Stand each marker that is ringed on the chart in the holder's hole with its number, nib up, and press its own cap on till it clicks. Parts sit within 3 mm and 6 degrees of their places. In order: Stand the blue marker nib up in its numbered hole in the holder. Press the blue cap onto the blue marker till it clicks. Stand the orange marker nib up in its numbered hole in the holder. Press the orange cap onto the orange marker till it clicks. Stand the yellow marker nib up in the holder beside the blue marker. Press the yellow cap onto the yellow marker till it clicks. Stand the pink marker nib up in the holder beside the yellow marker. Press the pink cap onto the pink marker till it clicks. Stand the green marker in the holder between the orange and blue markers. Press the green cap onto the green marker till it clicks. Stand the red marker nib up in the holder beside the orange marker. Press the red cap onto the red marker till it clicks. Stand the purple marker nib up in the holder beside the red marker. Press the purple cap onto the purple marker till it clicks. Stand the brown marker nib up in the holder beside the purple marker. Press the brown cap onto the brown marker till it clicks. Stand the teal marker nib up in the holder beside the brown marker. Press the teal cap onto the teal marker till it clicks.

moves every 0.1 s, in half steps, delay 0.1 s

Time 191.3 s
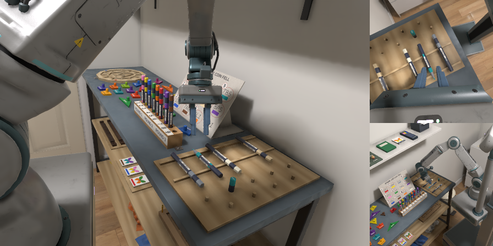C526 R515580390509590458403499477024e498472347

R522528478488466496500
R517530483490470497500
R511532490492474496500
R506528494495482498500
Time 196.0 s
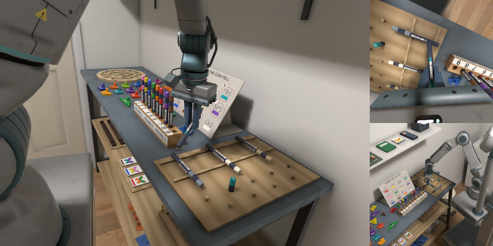C526 R508575399506600508420500561012e483457333

R493476515518530485500
R493476515519528483500
R493474515519528481500
R491472516518528479500
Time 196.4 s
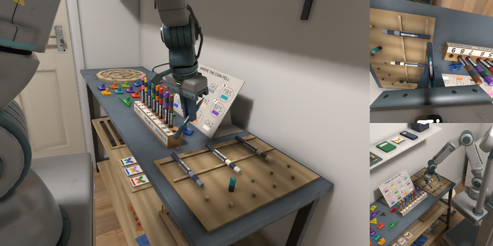C526 R506570402521596519436499577012e471452332

R491472516517528477500
R491472516515526476500
R490470519514524474500
R490470519515524471500
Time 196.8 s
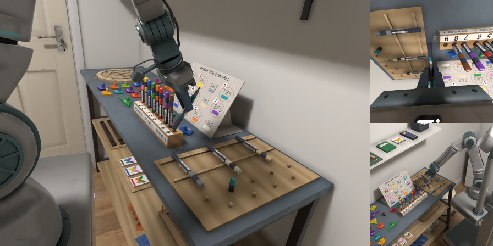C526 R504564406542588523452500587012e458449334

R486472522517522469500
R485484522516520467500
R483498525514518468500
R485512524513514466500
